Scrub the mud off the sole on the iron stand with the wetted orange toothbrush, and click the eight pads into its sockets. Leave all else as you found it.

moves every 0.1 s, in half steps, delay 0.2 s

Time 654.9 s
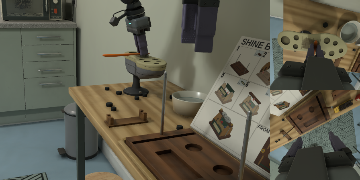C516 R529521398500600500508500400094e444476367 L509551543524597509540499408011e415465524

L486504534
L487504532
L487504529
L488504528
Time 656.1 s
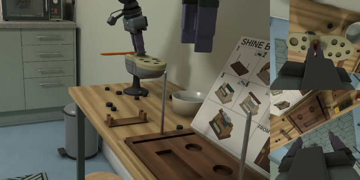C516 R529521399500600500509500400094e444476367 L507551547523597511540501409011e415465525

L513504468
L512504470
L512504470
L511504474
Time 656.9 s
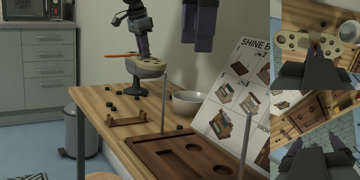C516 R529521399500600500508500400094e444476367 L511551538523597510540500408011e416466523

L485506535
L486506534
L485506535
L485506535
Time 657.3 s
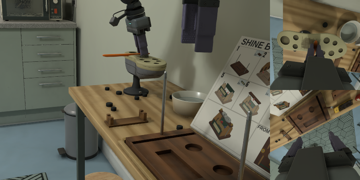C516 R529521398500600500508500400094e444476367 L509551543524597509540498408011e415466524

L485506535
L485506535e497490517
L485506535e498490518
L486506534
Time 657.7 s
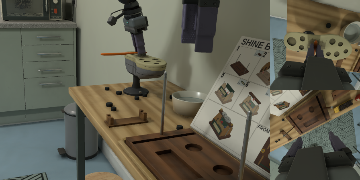C516 R529521398500600500508500400094e444476367 L507551548524597509540499408011e415464525

L493506515
L503506495
L509506482
L512506472
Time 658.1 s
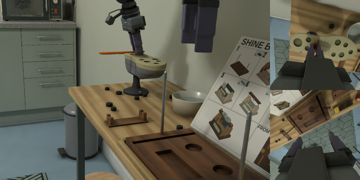C516 R529521399500600500509500400094e444476367 L505551551523597511541500409011e414464527

L514506466
L513506468
L512506470
L513506468
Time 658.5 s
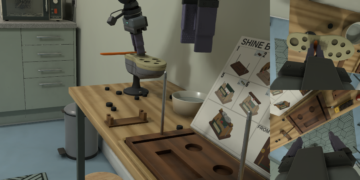C516 R529521399500600500509500400094e444476367 L507551547523597511540501409011e415465525

L514506466
L513506468
L513506468
L512506470
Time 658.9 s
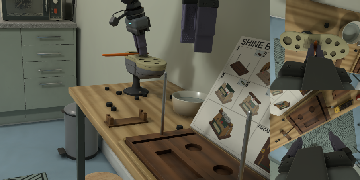C516 R529521399500600500508500400094e444476367 L510551542523597511540501409011e416465524

L508506479
hold
hold
hold
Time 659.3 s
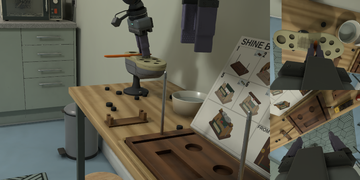C516 R529521399500600500508500400094e444476367 L511551538523597511540501409011e416466523

L498504503
L493504515
L490502524
L484502533
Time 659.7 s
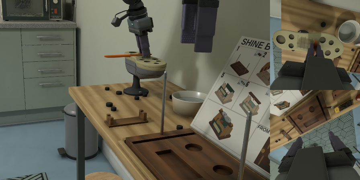C516 R529521398500600500508500400094e444476367 L511551538524597510540499408011e416466523

L487502532
L489502529
L488502530
L488502530
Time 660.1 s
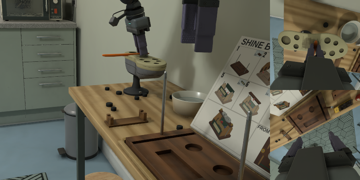C516 R529521398500600500508500400094e444476367 L509551543524597510540499408011e415465524

L489502529
L489502529
L488502528
L490502524
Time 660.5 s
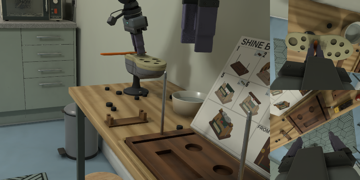C516 R529521398500600500508500400094e444476367 L506551549524597510540499408011e415464525

L499502506
L507502488
L510502476
L513502471
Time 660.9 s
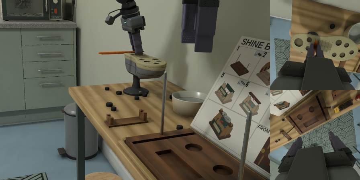C516 R529521399500600500508500400094e444476367 L505551552523597511540500409011e414464526

L513502471
L513502471
L511502471
L512502472
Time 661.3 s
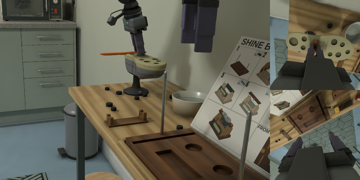C516 R529521399500600500508500400094e444476367 L508551546523597511540501409011e415465524

L512502472
L512502472
L511504474
L509504477
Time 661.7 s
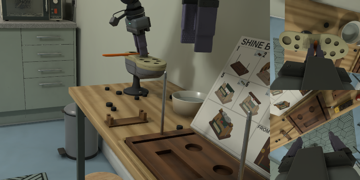C516 R529521399500600500508500400094e444476367 L510551541523597511540500409011e416466523

L503504492
L495504511
L490504524
L486504531
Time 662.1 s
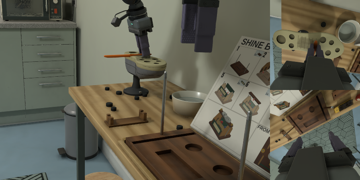C516 R529521398500600500508500400094e444476367 L511551538524597510540499408011e416466522

L486504534
L486504534
L486504534
L486504531
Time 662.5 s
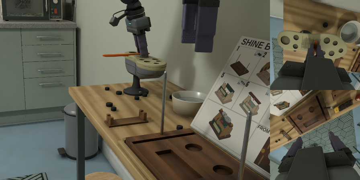C516 R529521398500600500508500400094e444476367 L509551543524597509540499408011e415465523

L487504532
L487504532
L484504533
L487502529
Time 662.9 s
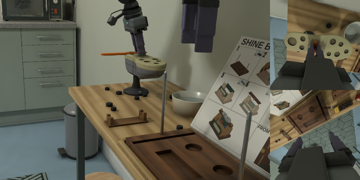C516 R529521398500600500508500400094e444476367 L507551549524597510540499408011e415465525

L495504511
L505504491
L511502479
L513502471
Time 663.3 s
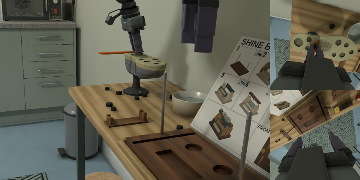C516 R529521399500600500509500400094e444476367 L505551552523597511540500409011e414464525

L512502472
L511502474
L511502474
L512502472
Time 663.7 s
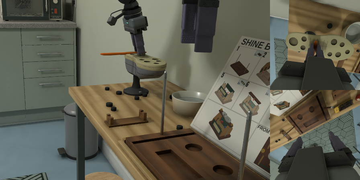C516 R529521399500600500509500400094e444476367 L507551547523597511540500409011e415465524

L512502472
L511504474
L511504474
L510504476
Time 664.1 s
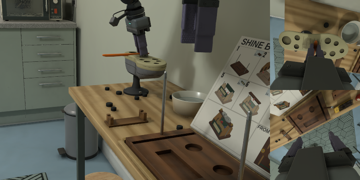C516 R529521399500600500508500400094e444476367 L510551541523597511540500409011e416466523

L503504492
L495504511
L490504524
L486504531
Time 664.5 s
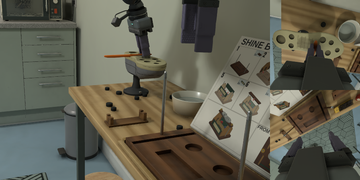C516 R529521398500600500508500400094e444476367 L511551538524597510540499408011e416466522

L486504534e495494516
L486504534
L485504535
L486504531
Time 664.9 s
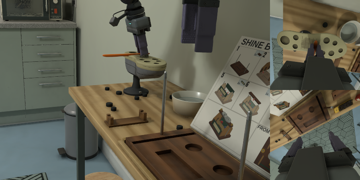C516 R529521398500600500508500400094e444476367 L509551543524597509540499408011e415465524

L487504532
L486504534
L484504533
L487504529
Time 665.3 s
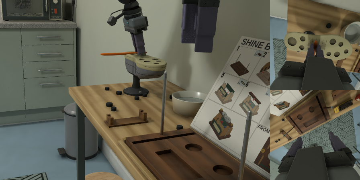C516 R529521398500600500508500400094e444476367 L507551548524597509540499408011e415465525

L492504521
hold
hold
hold
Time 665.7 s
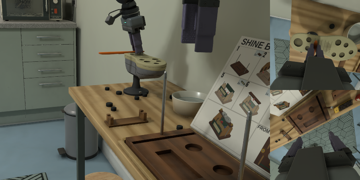C516 R529521398500600500508500400094e444476367 L505551552524597509540499408011e414464526

L502504497
L507502485
L510502476
L512502472
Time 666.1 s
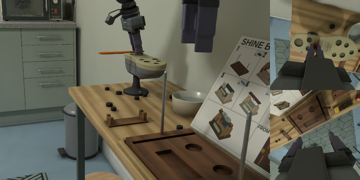C516 R529521399500600500509500400094e444476367 L505551552523597511540500409011e414464526

L510502476
L511502474
L511502474
L512502472
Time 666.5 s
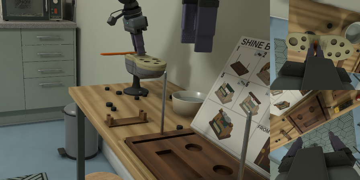C516 R529521399500600500509500400094e444476367 L507551547523597511540500408011e415465524

L512502472
L512502472
L511502474
L509502477
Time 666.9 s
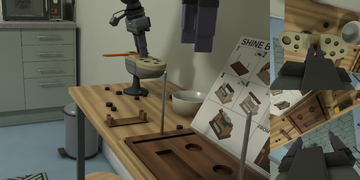C516 R529521399500600500508500400094e444476367 L510551541523597511540500408011e416466523

L507502485
hold
hold
hold
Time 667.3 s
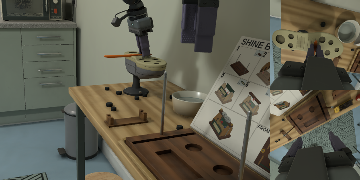C516 R529521399500600500508500400094e444476367 L511551537523597511540500408011e416466522

L496502510
L493504519
L487504529
L484504533
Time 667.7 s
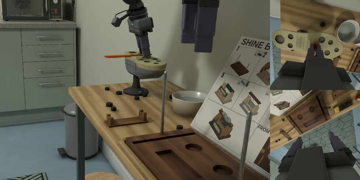C516 R529521398500600500508500400094e444476367 L511551538524597509540499408011e416466522

L486504534
L487504532
L486504534
L486504534
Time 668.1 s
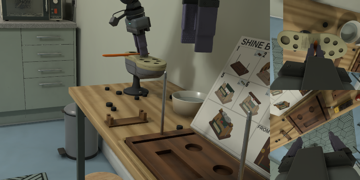C516 R529521398500600500508500400094e444476367 L509551543524597509540499408011e415466523

L486504534
L486504531
L486504531
L487504529
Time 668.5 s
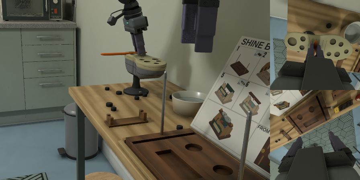C516 R529521398500600500508500400094e444476367 L507551548524597509540499408011e415465525

L491504523
hold
hold
hold
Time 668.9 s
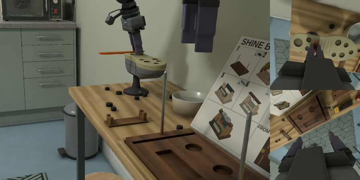C516 R529521398500600500508500400094e444476367 L505551552524597509540499408011e414464525

L502504497
L507502485
L510502476
L512502472
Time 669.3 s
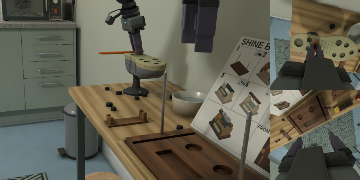C516 R529521399500600500509500400094e444476367 L505551552523597511540500409011e414465525

L511502474
L510502476
L511502474
L511502474
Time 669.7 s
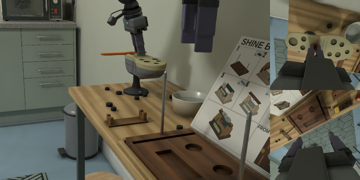C516 R529521399500600500509500400094e444476367 L508551546523597511540500409011e415465524

L511502474
L511502474
L511502474
L510502476
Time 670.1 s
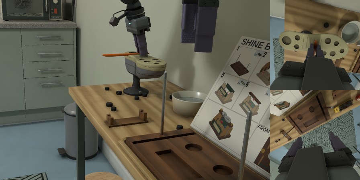C516 R529521399500600500508500400094e444476367 L510551540523597510540500408011e416466522

L506502483
hold
hold
hold
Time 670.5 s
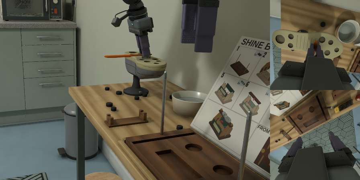C516 R529521399500600500508500400094e444476367 L511551537523597511540500408011e416467522

L501490498
L503476492
L503468476
L505470454
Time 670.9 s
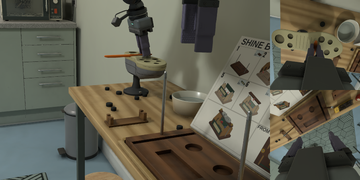C516 R529521398500600500508500400094e444476367 L512549536524597510540500408011e416467521

L507480427501500498500
L511492410e499488532
L511506403501500498500
L511516403
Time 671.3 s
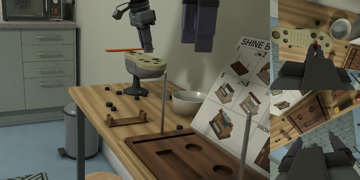C516 R529521398500600500508500400094e444476367 L513544521524596511540500409011e414465523

L508530404499500497500
L507542408
L507558417
L507570427
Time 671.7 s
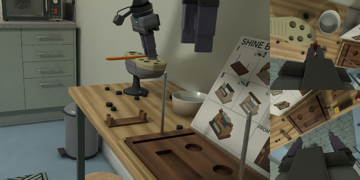C516 R529521399500600500508500400094e444476367 L515549503526596511540500409011e425467531

L505580442501500498500
L503584457
L501580472e530520462
L501568484e525516471
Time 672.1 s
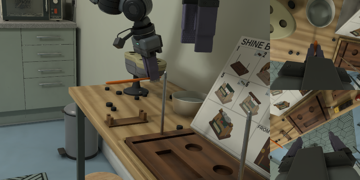C516 R529521398500600500508500400094e444476367 L517565488526596512541500409011e435473523

L501552494
L500540496
L499530497
L500524500
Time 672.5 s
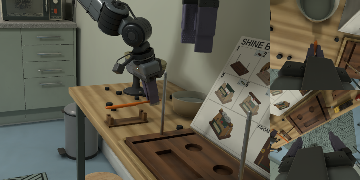C516 R529521399500600500508500400094e444476367 L517579485527596512541500409011e440476518

L500516500
L500510500
hold
hold
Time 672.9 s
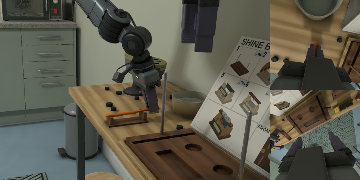C516 R529521399500600500508500400094e444476367 L517583485525596511540500408011e442477516

hold
L500500500500500500500
hold
hold
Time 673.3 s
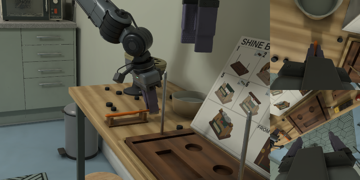C516 R529521399500600500508500400094e444476367 L517584485525596511540500408011e442477516

hold
L500500500500500500518
hold
hold
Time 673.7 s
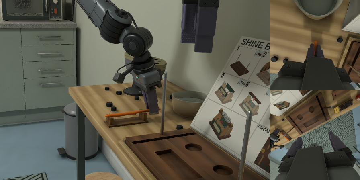C516 R529521399500600500508500400094e444476367 L517584485525596511540500408011e442477516

hold
hold
hold
hold
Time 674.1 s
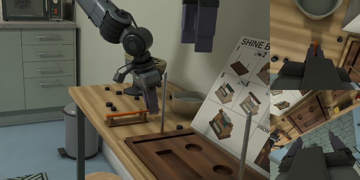C516 R529521399500600500508500400094e444476367 L517584485525596511540500408026e442477516

hold
hold
hold
L499488502502500497500
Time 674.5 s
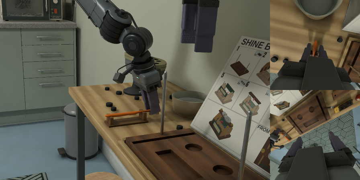C516 R529521399500600500508500400094e444476367 L517584485525596511540500408029e442477516

L500474500502502497503
L506468494500510500500
L516466486500518504500
L525476478500530507500
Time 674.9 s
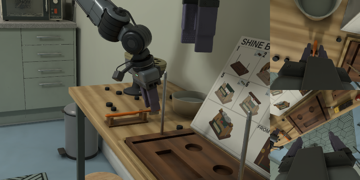C516 R529521399500600500508500400094e444476367 L517580485526596511539500408029e440476518

L533488469500540507500
L540494461499548509500
L544494459498554511500
L546494460500556512500
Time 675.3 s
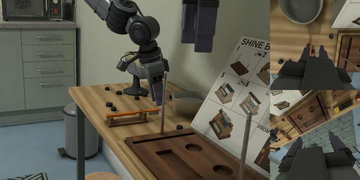C516 R529521399500600500508500400094e444476367 L523576479524597505514502401032e447477519

L543494461501556510500
L536496464501556510500
L528502473503556511500
L518506483505556510500
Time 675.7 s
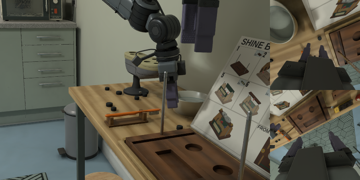C516 R529521398500600500508500400094e444476367 L533574470516599497471501404032e459478515

L509510489506556509500
L502516497506554509500
L500518500506554509500
L499514502507550507500
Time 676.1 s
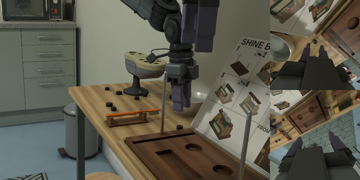C516 R529521399500600500508500400094e444476367 L537576467507600496433502426032e471477513

L497512501506542506500
L497510501504530505500
L499508502502520504500
L499508502
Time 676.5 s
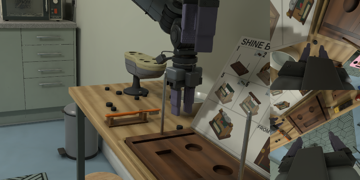C516 R529521399500600500508500400094e444476367 L536580467501600500411501455032e479475512

L500508500500504500500
hold
hold
L500500500
